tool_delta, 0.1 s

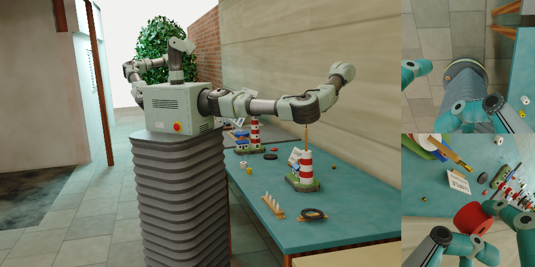R 501 284 1456, -19 75 64, -22 -67 71, 41, tips 0 27 108, 27 12 149, -27 12 150. L -172 256 2085, 0 100 -1, 79 1 61, 77, tips 0 -27 104, 49 -28 147, -49 -28 146. Base. Camera 643, -2 23 97, 100 7 0

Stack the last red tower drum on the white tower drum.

R544500489499508492485t500500499i486498496m514497496 L500500500500500500501t500500500i500500500m500500500 B500500500
